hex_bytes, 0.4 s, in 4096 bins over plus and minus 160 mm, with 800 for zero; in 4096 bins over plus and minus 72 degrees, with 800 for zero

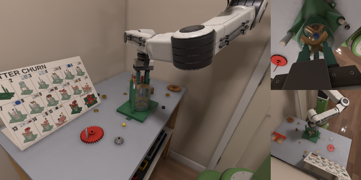R 53 298 671, 0 100 0, 97 0 25, 35. Base. Camera 472, 3 46 89, 100 -6 0

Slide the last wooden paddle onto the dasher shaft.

80580B9967FD7FD802869800800800
